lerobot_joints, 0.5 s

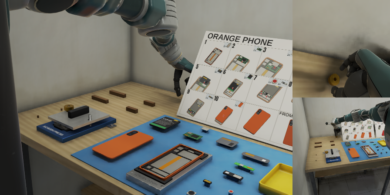R joints 55 67 -75 32 58 -59 82, 402 -784 42, -1 0 -100, -22 -97 0, 26, tips 15 18 125, 15 75 125, 6 43 74, -10 41 66, -21 39 59. Torso joints 747. Base. Camera -471 23 409, 77 -55 -31, -58 -81 1
{"j1.pos": 55.4, "j2.pos": 67.4, "j3.pos": -74.9, "j4.pos": 32.4, "j5.pos": 58.1, "j6.pos": -59.1, "j7.pos": 82.4, "grip.pos": 27, "thumb_x.pos": 14.8, "thumb_y.pos": 17.9, "thumb_z.pos": 124.9, "index_x.pos": 15.4, "index_y.pos": 75.1, "index_z.pos": 125.4, "middle_x.pos": 6.3, "middle_y.pos": 43.5, "middle_z.pos": 74.4, "ring_x.pos": -9.6, "ring_y.pos": 40.6, "ring_z.pos": 65.7, "little_x.pos": -21.2, "little_y.pos": 38.6, "little_z.pos": 59.3, "t1.pos": 746.5, "forward.pos": 0.0, "left.pos": 0.0, "turn_left.pos": 0.0}

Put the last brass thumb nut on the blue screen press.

{"j1.pos": 54.1, "j2.pos": 66.0, "j3.pos": -74.7, "j4.pos": 30.6, "j5.pos": 58.4, "j6.pos": -57.8, "j7.pos": 82.6, "grip.pos": 27, "thumb_x.pos": 14.9, "thumb_y.pos": 18.0, "thumb_z.pos": 124.9, "index_x.pos": 15.3, "index_y.pos": 75.0, "index_z.pos": 125.4, "middle_x.pos": 6.2, "middle_y.pos": 43.5, "middle_z.pos": 74.6, "ring_x.pos": -9.6, "ring_y.pos": 40.6, "ring_z.pos": 65.7, "little_x.pos": -20.7, "little_y.pos": 38.8, "little_z.pos": 58.9, "t1.pos": 746.5, "forward.pos": 0.0, "left.pos": 0.0, "turn_left.pos": 0.0}
